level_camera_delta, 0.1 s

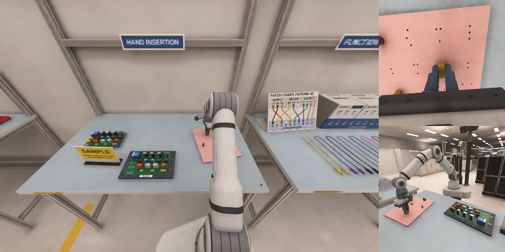R 134 630 723, 0 100 1, -21 0 98, 11. Base. Head -17 38. Camera 658, 0 61 79, 100 0 0

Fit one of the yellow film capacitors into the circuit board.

R499491500500500500490 B500500500
